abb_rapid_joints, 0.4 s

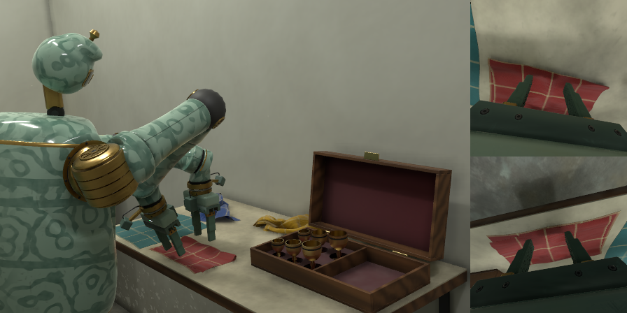R joints 119 -9 -125 115 93 -70 148, 375 35 35, 33 -1 -94, -1 100 -1, 57. L joints 89 18 -91 95 111 -105 -69, 478 35 46, 0 1 -100, 0 -100 -1, 57. Torso joints 263. Base. Camera -354 -1244 586, 59 78 -21, 79 -61 -8
T_ROB_R: MoveAbsJ [119.4,-9.2,-124.9,115.2,92.6,-70.1,147.7], vmax, fine, tool0;
T_ROB_R: g_MoveTo 57.4;
T_ROB_L: MoveAbsJ [89.0,17.5,-90.7,94.7,111.4,-105.3,-69.4], vmax, fine, tool0;
T_ROB_L: g_MoveTo 56.7;
Set_torso [262.6];
Set_base [0.0,0.0,0.0];

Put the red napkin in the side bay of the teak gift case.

T_ROB_R: MoveAbsJ [118.4,-9.3,-125.6,115.0,91.2,-69.8,148.3], vmax, fine, tool0;
T_ROB_R: g_MoveTo 54.4;
T_ROB_L: MoveAbsJ [87.6,16.9,-90.9,93.6,109.7,-104.5,-70.0], vmax, fine, tool0;
T_ROB_L: g_MoveTo 53.8;
Set_base [0.0,-0.1,0.0];
